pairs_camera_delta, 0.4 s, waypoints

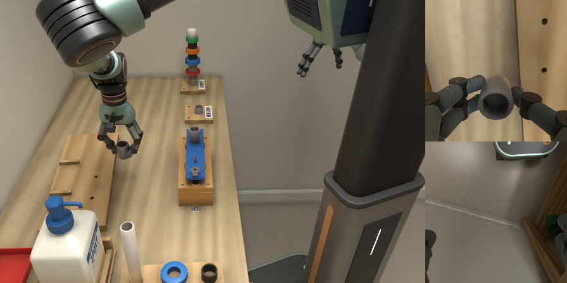R 361 -246 1296, -1 81 59, -93 22 -31, 126, tips 0 -75 146, 12 74 147, -12 74 147. L -238 20 1029, 0 81 59, -100 -4 4, 24, tips 0 22 145, 12 -19 146, -12 -19 146. Base. Camera 751, 1 -81 -59

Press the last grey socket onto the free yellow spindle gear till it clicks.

R: position x=+0 y=+0 z=+0 rotation rx=-0.1 ry=+0.0 rz=+0.0 index index_x=+0 index_y=+0 index_z=+0 middle middle_x=+0 middle_y=+0 middle_z=+0 | L: position x=+93 y=-30 z=+8 rotation rx=+0.0 ry=+0.2 rz=-1.0 grip=-15 thumb thumb_x=+0 thumb_y=-9 thumb_z=-3 index index_x=+0 index_y=+9 index_z=-3 middle middle_x=+0 middle_y=+7 middle_z=-2 | base forward=+0 left=+0 turn_left=+0.0
